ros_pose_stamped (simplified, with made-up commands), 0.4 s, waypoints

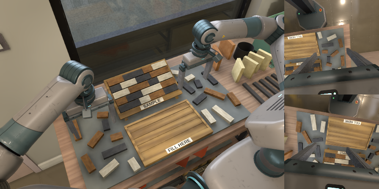R 501 -146 260, 0 0 -100, 0 100 0, 128. L 452 328 303, 0 0 -100, 0 100 0, 128. Base. Camera 13 346 957, 58 -28 -77, -45 -89 -2
right_pose: {position: {x: 0.5011, y: -0.1457, z: 0.2599}, orientation: {x: 0.000, y: -1.000, z: 0.001, w: 0.001}}
right_gripper: {position: 0.1280}
left_pose: {position: {x: 0.4518, y: 0.3283, z: 0.3028}, orientation: {x: 0.000, y: -1.000, z: 0.000, w: 0.001}}
left_gripper: {position: 0.1280}
base: {forward: 0.0000, left: 0.0000, turn_left: 0.000}

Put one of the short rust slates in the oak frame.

right_pose: {position: {x: 0.4928, y: -0.1547, z: 0.2567}, orientation: {x: -0.004, y: -1.000, z: 0.002, w: 0.002}}
right_gripper: {position: 0.0856}
left_pose: {position: {x: 0.4606, y: 0.3203, z: 0.2979}, orientation: {x: -0.009, y: -1.000, z: 0.001, w: 0.002}}
left_gripper: {position: 0.0729}
base: {forward: 0.0001, left: 0.0001, turn_left: 0.000}
